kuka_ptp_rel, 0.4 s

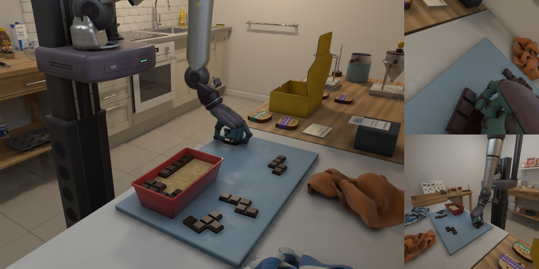R joints -39 62 -10 121 11 -37 16, 429 178 10, 0 0 -100, 98 19 0, 26, tips 16 18 107, 16 75 107, 6 43 72, -10 40 64, -21 39 58. Torso joints 844. Base. Camera 869 -644 450, -51 76 -40, 83 56 1

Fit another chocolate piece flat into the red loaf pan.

PTP_REL {A1 -0.01, A2 -2.15, A3 -0.25, A4 1.21, A5 -0.24, A6 0.88, A7 -0.25}
GRIP(11.2)
SET_middle({middle_x 0.0, middle_y 0.1, middle_z -4.2})
SET_ring({ring_x 0.1, ring_y -0.1, ring_z -4.1})
SET_little({little_x 0.9, little_y 1.1, little_z -2.3})
